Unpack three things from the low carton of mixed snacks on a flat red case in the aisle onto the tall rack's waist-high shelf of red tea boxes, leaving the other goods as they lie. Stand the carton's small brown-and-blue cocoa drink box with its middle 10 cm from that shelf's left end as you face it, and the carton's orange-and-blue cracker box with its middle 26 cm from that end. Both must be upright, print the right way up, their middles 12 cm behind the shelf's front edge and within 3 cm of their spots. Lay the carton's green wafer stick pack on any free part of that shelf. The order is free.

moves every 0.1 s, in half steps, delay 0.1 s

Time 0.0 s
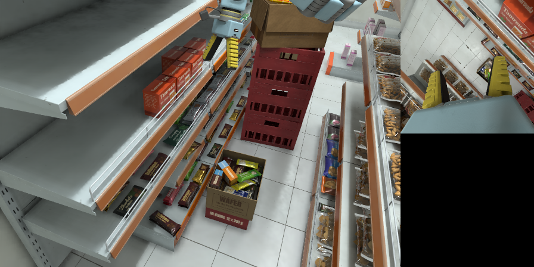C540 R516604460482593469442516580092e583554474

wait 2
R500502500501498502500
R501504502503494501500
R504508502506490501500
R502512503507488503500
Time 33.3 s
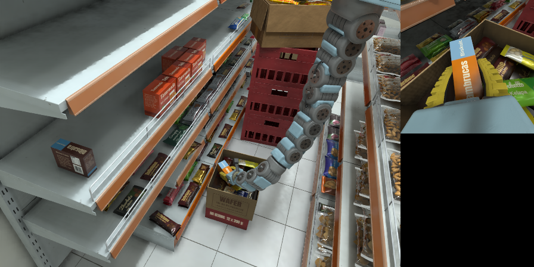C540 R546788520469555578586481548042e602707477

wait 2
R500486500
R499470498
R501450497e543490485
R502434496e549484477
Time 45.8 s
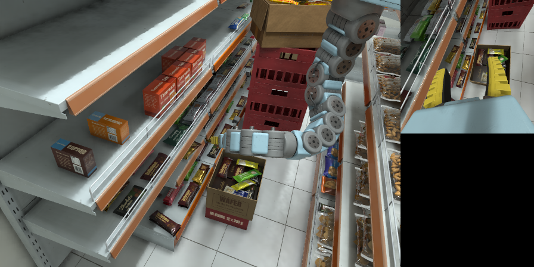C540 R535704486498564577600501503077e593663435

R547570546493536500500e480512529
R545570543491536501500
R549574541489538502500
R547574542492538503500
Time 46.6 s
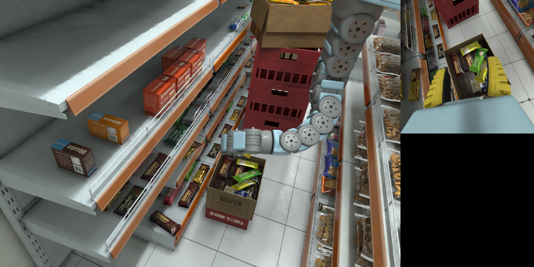C540 R556737506536572559585500448077e585676453

R537574529491536505500
R533574527491536505500
R529572524493536507500
R529568520495534508500
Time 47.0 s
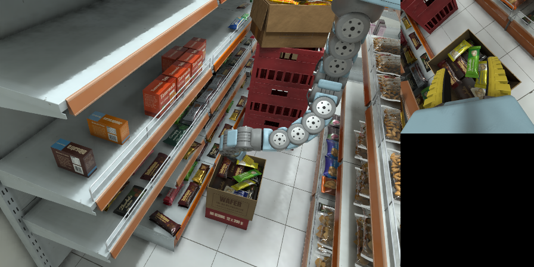C540 R564754513548576544567500426077e581683465

R524560516495532508500
R515546512495524508500
R508530509496514505500
R506514501
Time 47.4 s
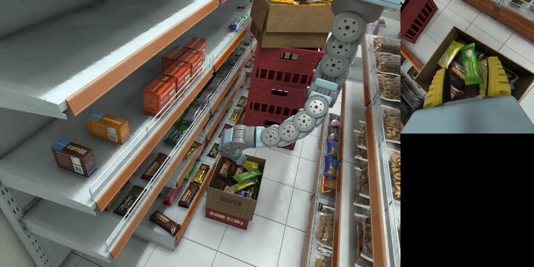C540 R569769517554579529548500412077e578689477

R502504499499502503500
hold
hold
R506510501
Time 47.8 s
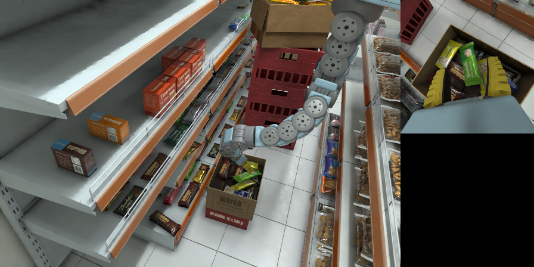C540 R570770517553580528546500411077e579689477

R512524504499502498500
R522542512
R525556518
R527566514501502502500
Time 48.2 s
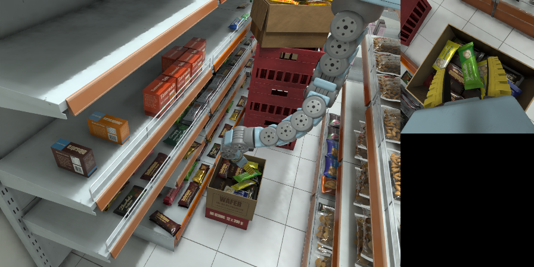C540 R572775518555579527545499411077e579691480

R525566510
R518554510
R513540506
R507530503
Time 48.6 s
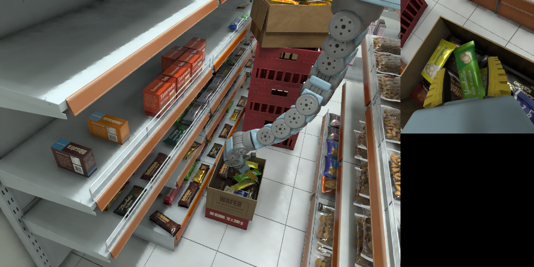C540 R578789521555579527544500410077e579697488

R501522502
R502512499
hold
hold
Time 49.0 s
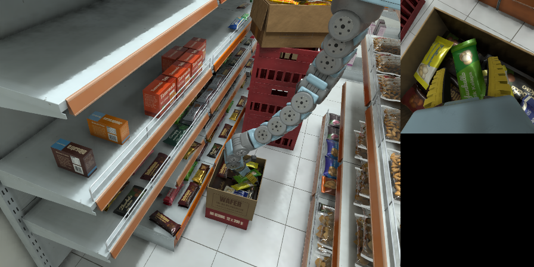C540 R579794522555579527544500410077e578698493

R500500500500500500460
R498500501500500500460
R500500500500500500460
R502500499500500500460
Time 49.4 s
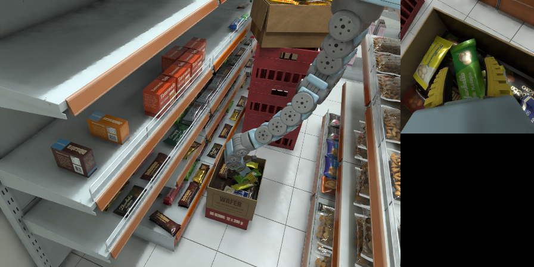C540 R579794521554579527544500410060e578698493

R502500499500500500490
R500500500500500500490
R500500500499500498490
hold
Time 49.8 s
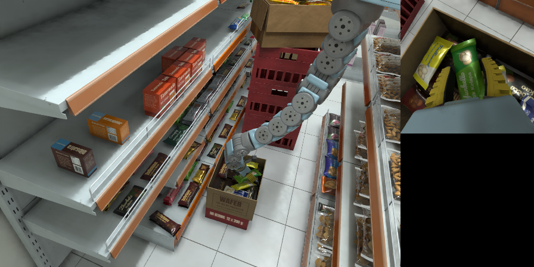C540 R579794521554579527544500410058e578698492

hold
hold
hold
R500490500
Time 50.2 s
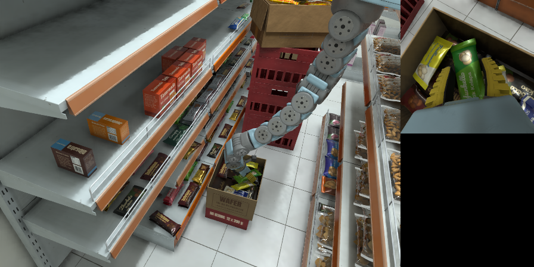C540 R579794521555579527544500410058e578698493

R500474500501500502500
R503454498e519484451
R502438499e514476447
R500430500e510474452
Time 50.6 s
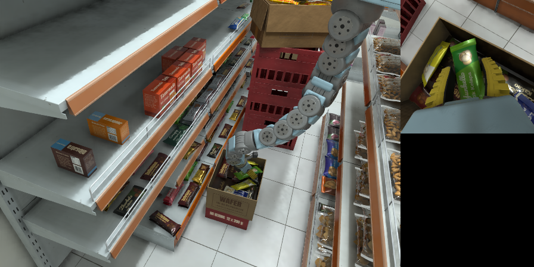C540 R579786521553581526544500410058e581696486

R503432501e505472459
R501446502e499476472
R498464504
R498482501
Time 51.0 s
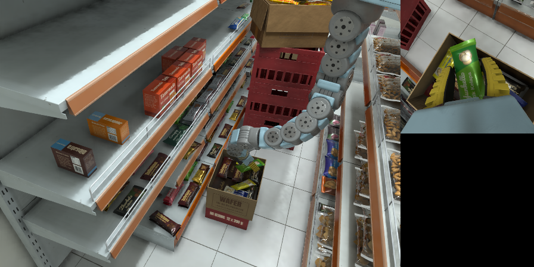C540 R579773521553580526544500410058e584691476

hold
hold
hold
R494488494500494500500
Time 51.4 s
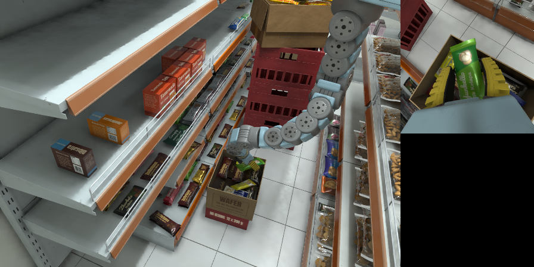C540 R579772521554580527544500410058e583690476

R486476485500488500500
R476460473501480497500
R466444464502474496500
R459432457504468495500
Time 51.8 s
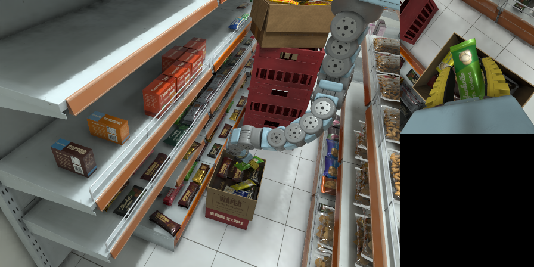C540 R575765517551580533554500416058e584687470

R457426454504464495500
R454424453504464495500
R453422451506464494500
R453422451506462494500
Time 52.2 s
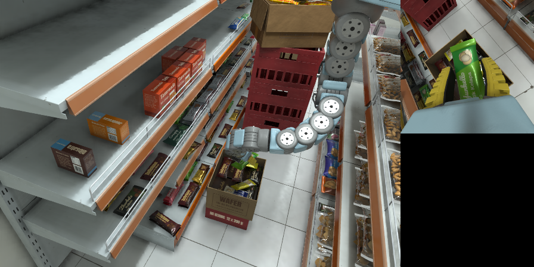C540 R566748507542578547574500433058e587678457

R453424451505462497500
R453422454505464497500e512454450
R453420454505464497500e511454453
R450422453506462499500e515456456
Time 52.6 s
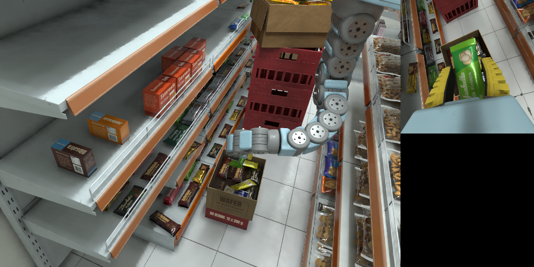C540 R556731496529575559590500457058e590669445

R452424452506462499500e515462460
R454424453506464499500e518472465
R454424456507464500500e518490472
R452424452507464500500e516496473
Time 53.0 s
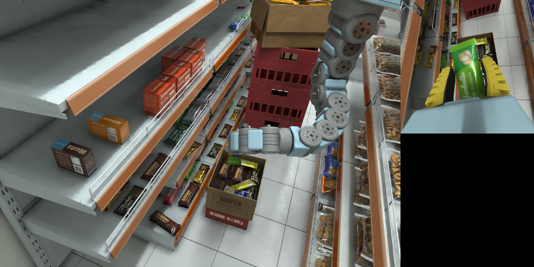C540 R546714486511573567599500483058e594660436

R452424450506464499500e513498475
R452422450506462499500e509486473
R451420451507462500500e510472470
R451422451506464501500
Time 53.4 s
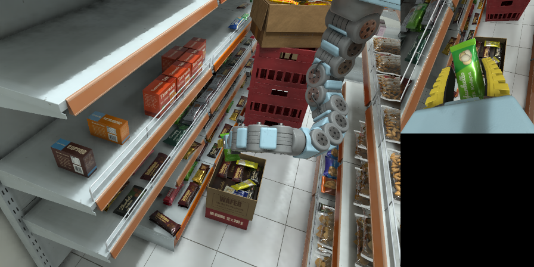C540 R535697475492571570599500512058e597657431

R452422450507464503500e508476474
R453422451507462503500e509478476
R453420451507462503500e510468475
R451420451505462504500e502468477
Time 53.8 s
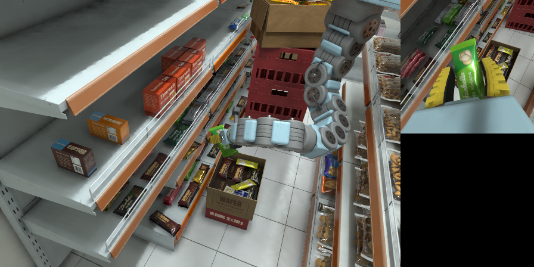C540 R525680464472568568592500539058e598651425

R451420451505462504500e499472479
R453422451505462504500e500466481
R452422450505462504500e494464483
R450422449505462504500e489468483
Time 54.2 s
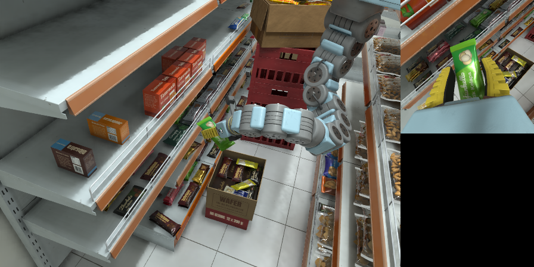C540 R515662453453566559578500563058e598643420

R448420450503462505500e489462486
R445422456503464505500
R439428462503466505500
R434436470501468506500
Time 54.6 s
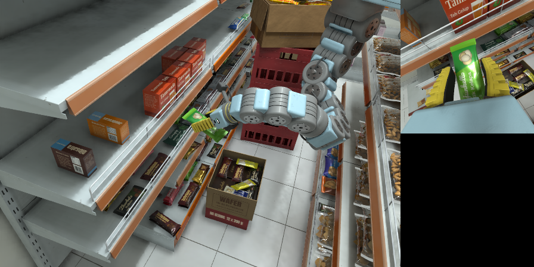C540 R502644442436563544556499583058e593631416

R437442478501472506500
R436454488501478506500
R432466500501482506500
R429476511500488504500
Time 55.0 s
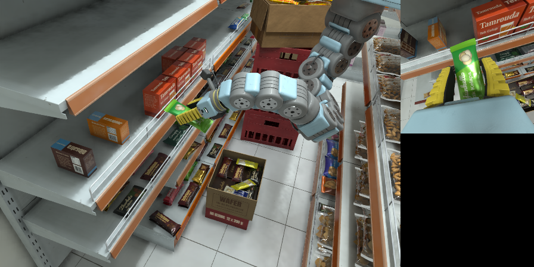C540 R489635438428560535543499590058e586625418

R428486521499494503500
R418490532500496504500
R408494538
R402496544498498504500
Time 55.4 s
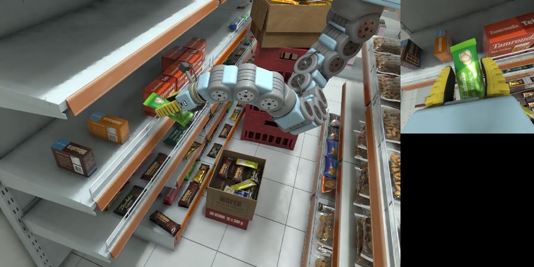C540 R472632444426559533540498592058e572624424

R400496543498496504500e400518555
R404494543499496506500
R408492538
R419510533
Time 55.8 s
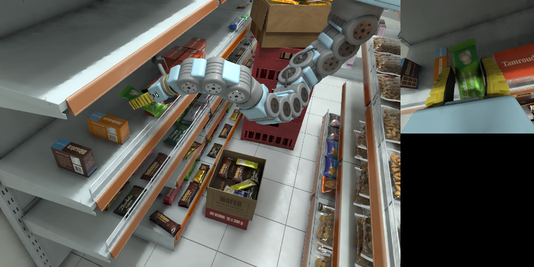C540 R448632454425557533540499592058e545625439

R435524531497496499500
R446552524496498493500
R452574521494498490500
R456572520491498485500
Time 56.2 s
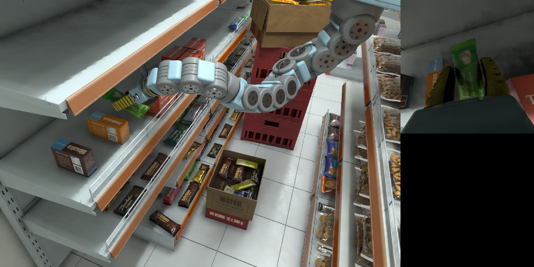C540 R437640458427560533540499592058e536625448

R464562518488498481500
R473542514489498483500
R485532509493498488500
R493524504496498493500
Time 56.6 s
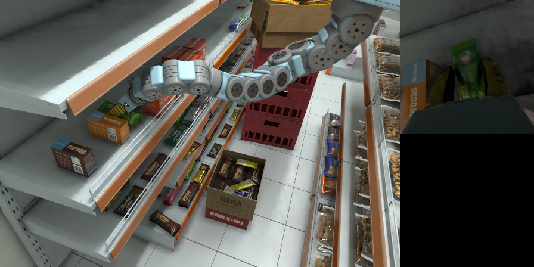C540 R430652462434570528539499592058e526623459

R498522504
hold
R500502500
R499500498
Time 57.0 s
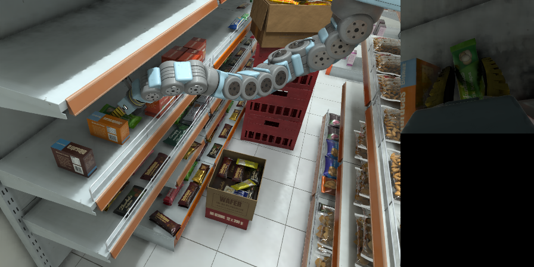C540 R429656462436572527539500592058e524623461

R499500498499500498500
hold
hold
R500500500500500500514
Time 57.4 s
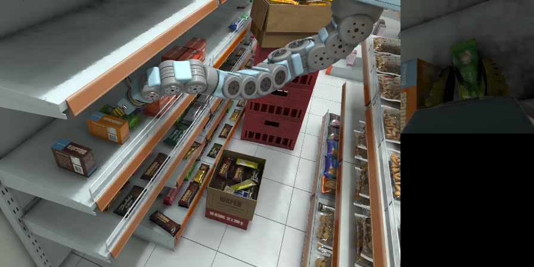C540 R429656462436572527539500592058e523622462

hold
hold
hold
R502500499
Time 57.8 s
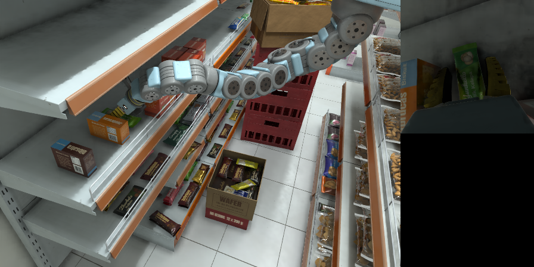C540 R429656462436572527539500592072e523622462

R510492496502500503500
R523480491503500508500
R542468481505500511500
R556454473507500515500
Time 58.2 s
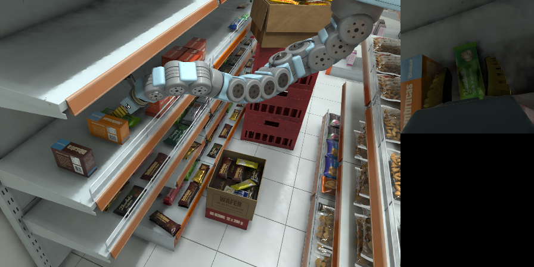C540 R434651460432568527538500593072e530626456

R568446470508502516500
R576438467509502518500
R584446465511502517500
R590458463511504517500
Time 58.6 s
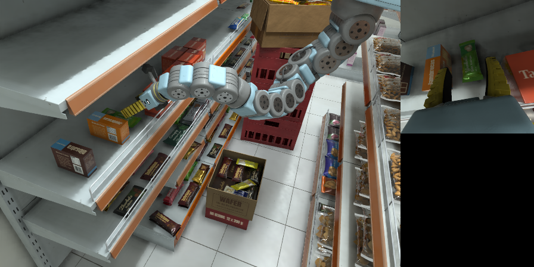C540 R448640454425559529537501593072e545628444

R596474457509504515500
R598492456509504511521
R592498459506504510500
R583498463505502509500
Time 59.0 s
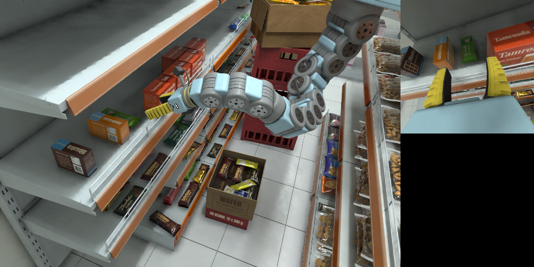C540 R469636445419550532538501593081e568632428

R562500471505502504500
R540498480504504502500
R520498490
hold
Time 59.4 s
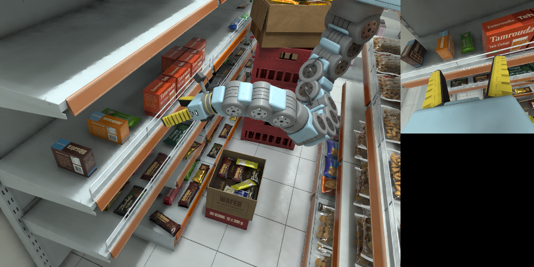C540 R481636440418546534538500592092e584634421

hold
R497498499501500502500
hold
hold
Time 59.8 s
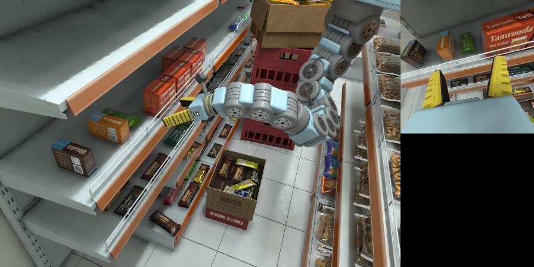C540 R482636440418545534539500592092e584635421

hold
hold
hold
hold
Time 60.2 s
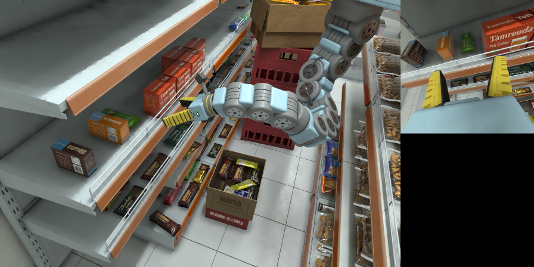C540 R482636440418545534539500592092e584635421

hold
hold
hold
hold
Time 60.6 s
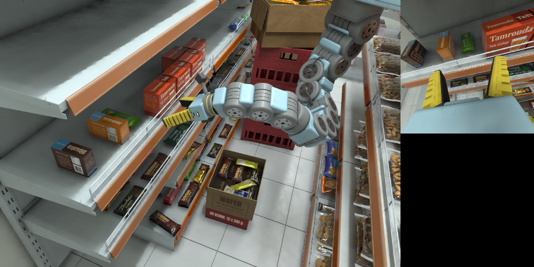C540 R482636440418545534539500592092e584635421

done
